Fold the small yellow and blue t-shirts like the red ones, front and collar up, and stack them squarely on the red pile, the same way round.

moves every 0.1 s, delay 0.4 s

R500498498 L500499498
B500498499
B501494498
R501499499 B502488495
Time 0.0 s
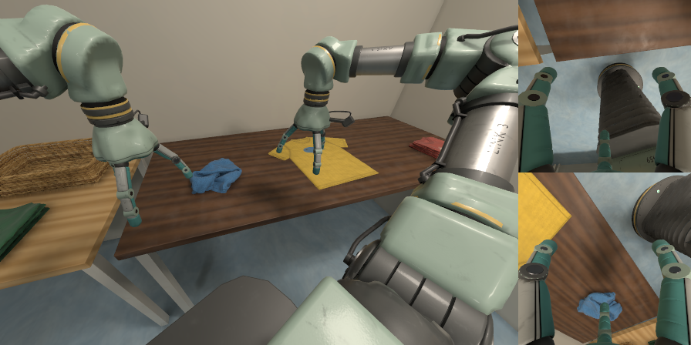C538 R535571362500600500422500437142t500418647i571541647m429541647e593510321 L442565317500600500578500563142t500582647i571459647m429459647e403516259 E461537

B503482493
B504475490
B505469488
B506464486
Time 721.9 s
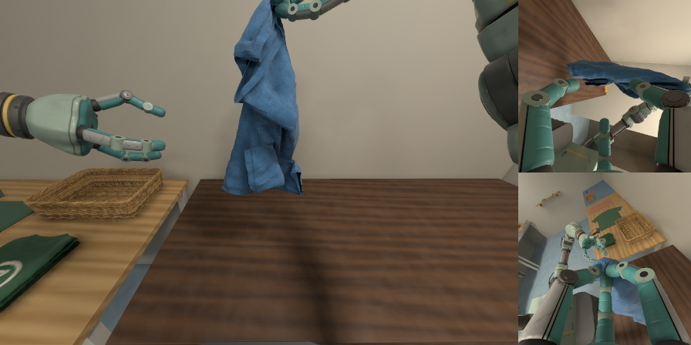C528 R509474342411545503538572558000t500492646i509505642m496504647e575500296 L451525330584531544501417556083t500550647i543475646m457475647e361544260 E500528

hold
R502500499500503499500 L501500499499500501500t500492500i493504500m506504500
R504501499500506499500 L500502500499501502500t500488500i490506500m510506500
R505502500499511499500 L500505500498501504500t500488500i490506500m510506500
R507504501499514499500 L500507500498502505500t500488500i490506500m511506500
R507504502498517498500 L500509500497503506500t500487500i490506500m511506500
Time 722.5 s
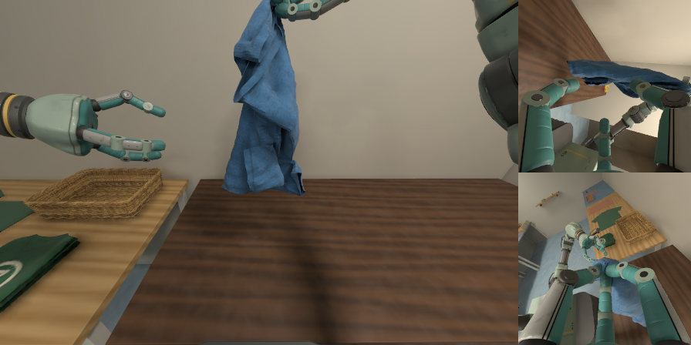C528 R509474342411545503538572558000t500492646i509505642m496504647e575500296 L451526330584531544501417556083t500550647i543475646m457475647e361544260 E500528

R507505502498519497500 L500510501497503506500t500492500i490506500m510506500
R507505502498520497500 L499510501497503507500t500494500i496502500m505503500
R507505502498520497500 L499510501497503507500i496502500m504502500
R507506502498520497500 L499510500497503507500t500494498i494503498m506504497
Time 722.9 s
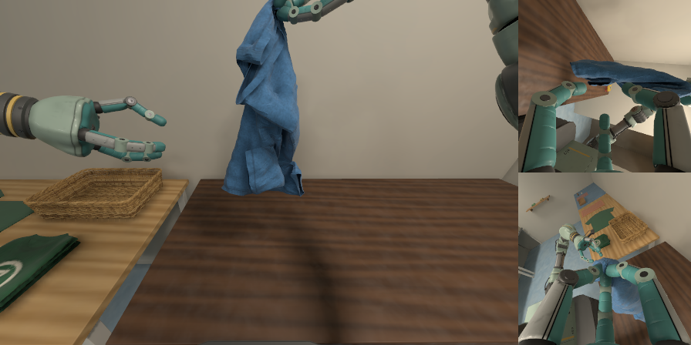C528 R511476344413547514547572552000t500492646i509505642m496504647e583502294 L450528330583536542505419558053t500533647i531482647m470482647e362544261 E500528

R507506502498520497500 L500511501496503507500t500499500i497501500m502501500
R507506502498521497500 L500511501496503507500
R506506502498521497500 L500511501497503507500
R506506502498521497500 L499511501497503507500t500501500
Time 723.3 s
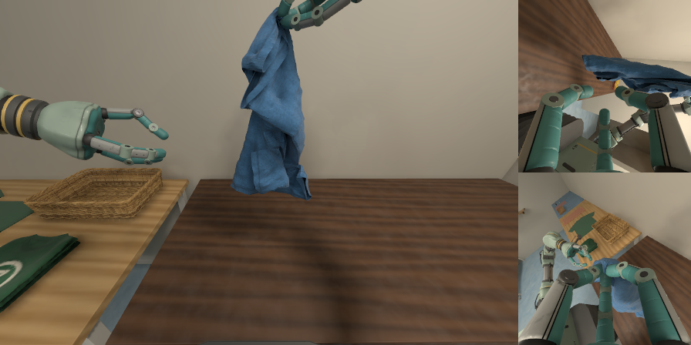C528 R513478346420551533560571537000t500492646i509505642m496504647e589502291 L449532331582544537514422561036t500525647i524486647m477487647e363543263 E500528

R505507502498520497500 L500511500497503507500
R505507502498520497500 L500511501497503507500
R505507502498520497500 L500511501497502507500
R505507501498521497500 L500511501496502507500
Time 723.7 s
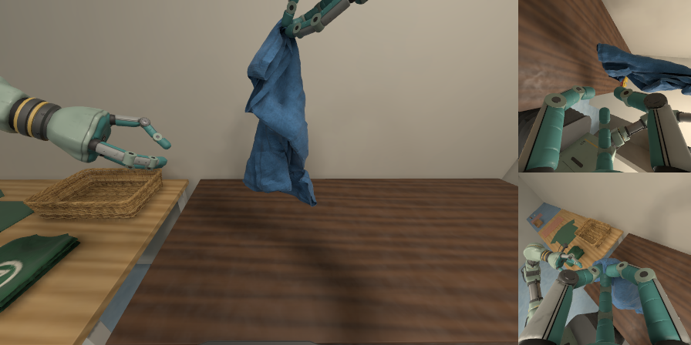C528 R515480347432554550570569519000t500492646i509505642m497504647e592499287 L449537332579552532522426564033t500525647i521487646m479487647e364542266 E500528

R505508501498521498500 L500511501496503507500
R505508501497520498500e491486490 L500512501497503508500
R505509502496520499500e489487491 L500513501497503508500
R505511502496520500500 L500514501498502509500
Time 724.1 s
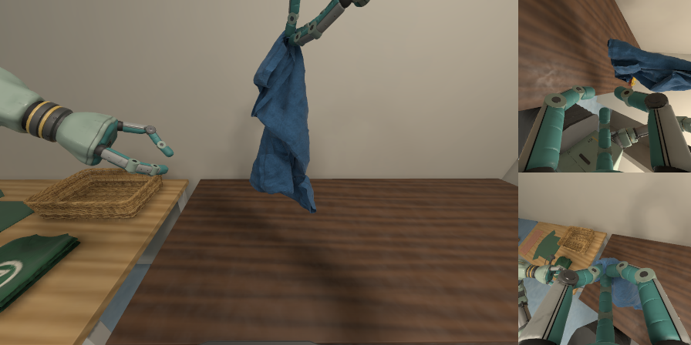C528 R517483349448558563574567500000t500492646i509505642m497504647e591496283 L448541332576559528530431566034t500525647i521487647m479487647e365540268 E500528

R505512502496520500500 L500515501498502509500
R506513502495520500500 L500515502498502509500
R506513503495521500500 L501515502497502509500
R505514502496521500500 L501515501497502510500
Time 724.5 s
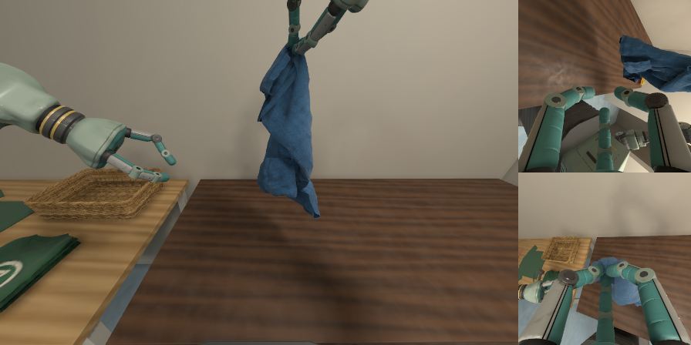C528 R519487350466561571573565479000t500492646i509505642m497504647e588491279 L448546333571567523538437567034t500525647i521487647m479487647e367539271 E500528

R505514502496520501500 L501516501497502510500
R505514502496520501500 L500516501498502510500
R505515502495520501500 L500515501498502509500
R504515501495520500500 L501515501498502509500
